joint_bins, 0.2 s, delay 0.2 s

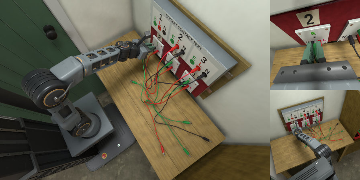R joints -15 7 113 -89 14 -82, 594 97 950, 87 -2 -50, -3 -100 0, 12. Torso joints 315. Base. Camera 294 -270 1541, 15 33 -93, 82 -56 -7

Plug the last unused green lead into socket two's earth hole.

129 131 124 133 127 122 1 128 128 128 128
